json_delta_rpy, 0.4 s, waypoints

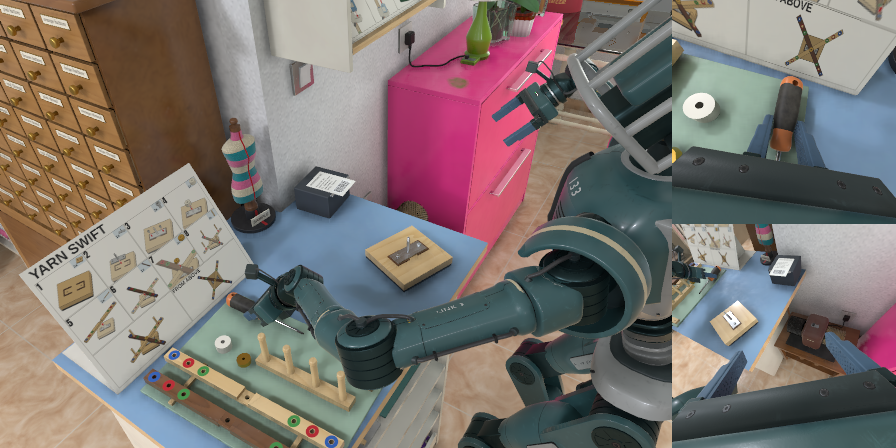R 399 -290 237, 59 49 -64, 64 -77 0, 110. L 628 386 25, 69 13 -71, 18 -98 0, 31. Base. Camera -50 834 909, 52 -57 -64, -77 -64 -6

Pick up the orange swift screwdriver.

{"right": {"position": {"x": 0.0, "y": -0.1, "z": 0.0}, "rotation": {"roll": -0.1, "pitch": 0.0, "yaw": -0.1}}, "left": {"position": {"x": 0.0, "y": 0.0, "z": 6.9}, "grip": 0.00}, "base": {"forward": -0.1, "left": 0.0, "turn_left": 0.0}}
